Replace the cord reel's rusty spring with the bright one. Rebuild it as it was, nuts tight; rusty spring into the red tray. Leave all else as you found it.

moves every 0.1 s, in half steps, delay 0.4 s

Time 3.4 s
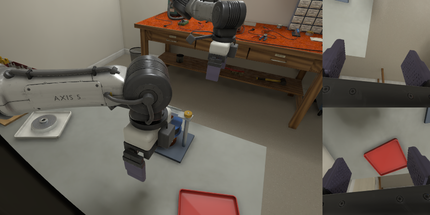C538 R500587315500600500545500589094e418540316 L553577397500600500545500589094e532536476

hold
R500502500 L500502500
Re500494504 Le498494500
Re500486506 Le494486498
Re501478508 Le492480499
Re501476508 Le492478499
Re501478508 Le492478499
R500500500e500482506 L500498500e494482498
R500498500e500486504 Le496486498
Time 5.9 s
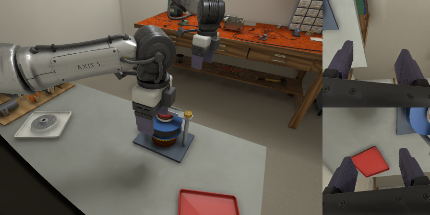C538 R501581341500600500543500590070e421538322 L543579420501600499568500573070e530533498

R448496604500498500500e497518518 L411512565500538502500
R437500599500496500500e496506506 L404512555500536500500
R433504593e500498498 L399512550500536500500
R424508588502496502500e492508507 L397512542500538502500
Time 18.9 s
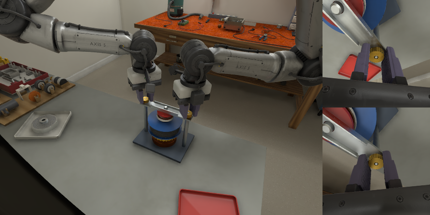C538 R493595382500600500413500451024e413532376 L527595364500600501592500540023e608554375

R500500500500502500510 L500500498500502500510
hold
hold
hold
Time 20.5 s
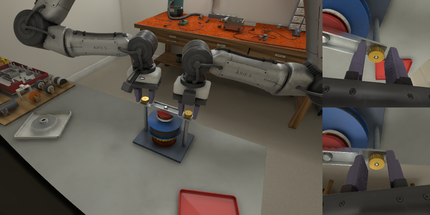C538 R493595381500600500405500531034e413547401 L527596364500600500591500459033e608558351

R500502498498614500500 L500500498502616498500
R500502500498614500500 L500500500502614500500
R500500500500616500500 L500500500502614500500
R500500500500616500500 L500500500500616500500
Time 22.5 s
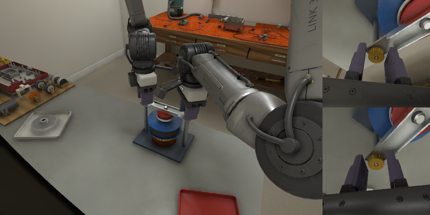C538 R493596381501600500528500404034e486562462 L527596363500600500482500598033e548543285

hold
hold
hold
hold
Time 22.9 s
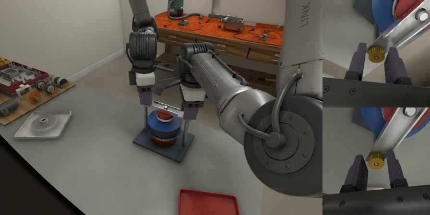C538 R493595382500600500518500402034e489561462 L527596363500600500492500600033e546542284

R502500500500492500500 L500500500500492500500
R502500500500460500500 L500498500500460500500
R502500500500422500500 L500498500500422500500
R502500500500396500500e394520480 L500498500500398500500
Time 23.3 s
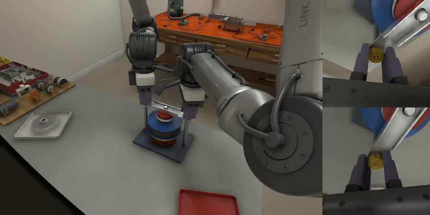C538 R493595381500600500518500402024e489561462 L527596364500600500492500600024e546542284

R502500500500388500500 L500498500500388500500
R502500500500384500500 L500498500500386500500
R502500500500384500500 L500498500500384500500
R502500500502384500500 L500498500500384500500
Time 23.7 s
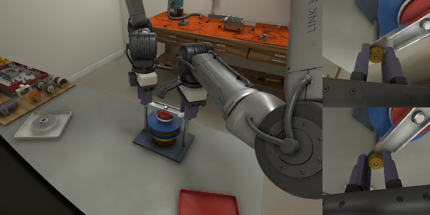C538 R493595381500600500544500410024e482563461 L527596363500600500465500594023e553545286

R500500500502384500500e404496447 L500498500500384500500
R500500500500384500500 L500498500500386500500
R500500500500386500500 L500498500500384500500
R500500500500386500500 L500498500500384500500e554516556
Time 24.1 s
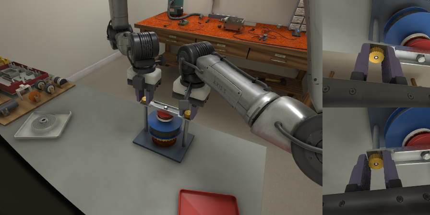C538 R493595381500600499596500471024e460566455 L527596363500600500408500539023e570551294

R500500500500384500500 L498498500500384500500
R500500500500384500500 L498498500500386500500
R500500500500386500500 L498498500500386500500
R500500500500386500500 L498498500500384500500
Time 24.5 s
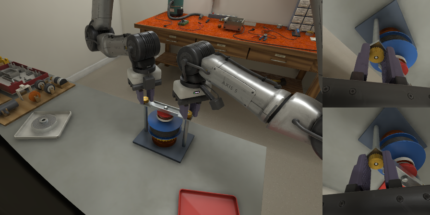C538 R493595381500600500586500552024e441564443 L527596363500600500409500458023e585556305

R500500500500384500500 L498498500500384500500
R500500500500384500500 L498498500500384500500e538504577
R500500500500384500500 L498498498500384500500
R500500498500384500500 L498498498500384500500
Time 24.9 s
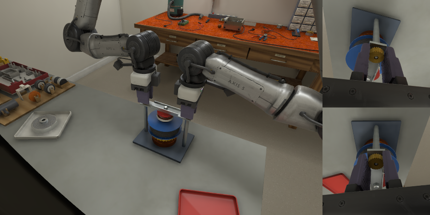C538 R493595381500600500519500598024e428560430 L527596364500600500470500405023e595558319

R500500498500384500500 L498498498500384500500
R500500498500386500500 L498498498498386500500e522494601
R500500498500386500500 L498498498498386500500
R500500498500384500500 L498498498500384500500
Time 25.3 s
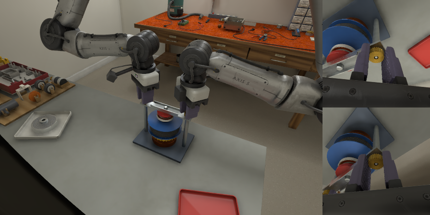C538 R493595382500600500440500580024e418554415 L527596364500600500551500414023e604559336

R500500498500386500500 L500498498500386500500e501480614
R500500498500392500500 L500498498500392500500
R500500498500404500500 L500498498498404500500e487478597
R500500498500440500500 L500500498498440500500
